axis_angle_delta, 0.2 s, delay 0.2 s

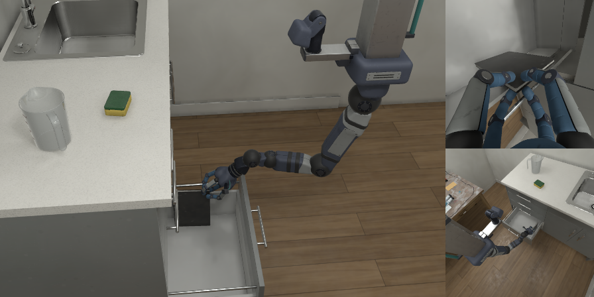R 531 -95 389, 71 -3 -70, 38 -82 42, 23, tips 0 -22 145, 19 -5 144, -1 18 144, -19 3 145. Base. Camera 585 1262 1813, -7 -75 -66, -100 8 1

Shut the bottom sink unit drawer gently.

position: -0.3 -0.5 2.7; rotation: 0.41 0.91 -0.07 0.1; gripper: 3.1; thumb: 0.0 -0.2 0.2; index: 0.4 0.4 0.2; middle: 0.1 0.6 0.2; ring: -0.3 -0.2 0.2
